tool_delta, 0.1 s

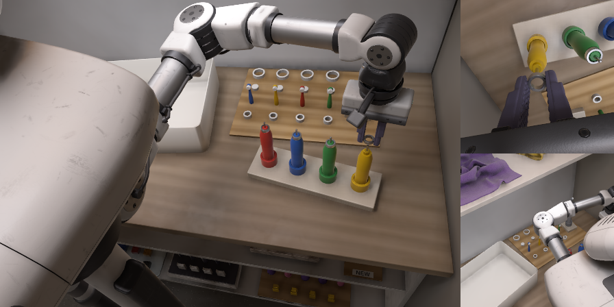R 184 602 479, 1 100 0, -91 1 41, 20. Base. Camera 800, -12 78 61, 99 16 0

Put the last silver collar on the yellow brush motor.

R502500516501501501481 B500500500
